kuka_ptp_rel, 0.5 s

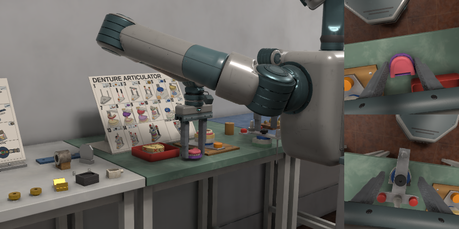R joints 95 45 -84 136 -81 94 -88, 422 -181 899, 0 0 -100, 1 100 0, 82. L joints 114 35 -119 131 96 -66 90, 452 154 842, 0 0 -100, -1 100 0, 62. Torso joints 584. Base. Camera -615 1078 1220, 78 -61 -17, -61 -79 1

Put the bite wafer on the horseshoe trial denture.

R: PTP_REL {A1 0.02, A2 -0.01, A3 0.01, A4 -0.11, A5 0.05, A6 0.02, A7 -0.09}
L: PTP_REL {A1 3.23, A2 -7.85, A3 5.31, A4 -10.49, A5 10.54, A6 -3.19, A7 -4.37}
L: GRIP(52.0)
